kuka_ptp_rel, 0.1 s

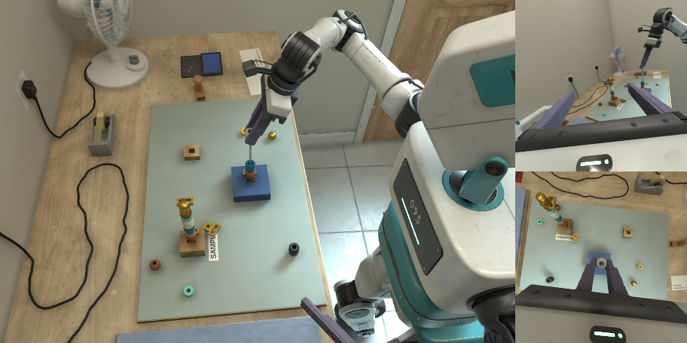R joints 99 71 -68 125 -88 102 57, 419 -308 233, 37 -3 -93, -7 -100 0, 25. L joints 1 44 22 134 -77 56 -30, 424 174 293, 56 -83 -7, -83 -55 -6, 128. Torso joints 378. Base. Camera 488 386 1015, -7 -60 -80, -99 11 1

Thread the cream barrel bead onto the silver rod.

R: PTP_REL {A1 -0.93, A2 0.61, A3 -0.29, A4 0.74, A5 -0.71, A6 -0.93, A7 0.05}
R: GRIP(0.0)
L: PTP_REL {A1 0.03, A2 0.03, A3 -0.03, A4 0.02, A5 -0.03, A6 -0.02, A7 0.05}
